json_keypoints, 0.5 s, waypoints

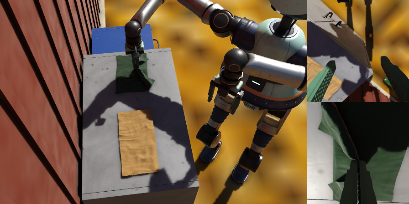R 290 -519 55, -1 1 -100, 63 -78 -1, 2. L 408 -41 274, 0 0 -100, 0 100 0, 80. Camera 1048 127 1178, -46 -33 -82, -58 81 0
{"right": {"points": [290.6, -520.4, 175.1, 282.8, -510.7, 55.3, 296.6, -527.7, 55.0]}, "left": {"points": [408.5, -40.7, 393.6, 408.3, 9.3, 273.6, 408.5, -90.7, 273.7]}}

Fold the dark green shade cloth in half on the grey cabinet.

{"right": {"points": [321.3, -557.9, 176.0, 314.6, -549.6, 56.1, 326.7, -565.5, 55.9]}, "left": {"points": [408.8, -40.7, 393.4, 408.5, 9.4, 273.4, 408.7, -90.6, 273.4]}}
